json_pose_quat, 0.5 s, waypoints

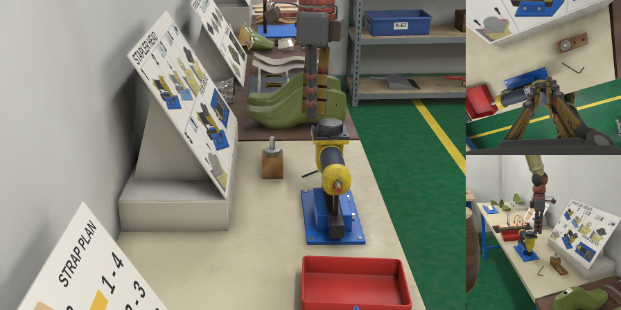R 526 66 989, 2 0 -100, -25 -97 0, 13. Base. Camera 583 1171 1355, 8 -92 -39, -100 -7 -3
{"arm": {"position": [0.526, 0.066, 0.989], "rotation": [0.001, 0.992, -0.126, 0.009], "gripper": 0.013}, "base": [0.000, 0.000, 0.000]}

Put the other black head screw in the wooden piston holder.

{"arm": {"position": [0.527, 0.065, 0.989]}}
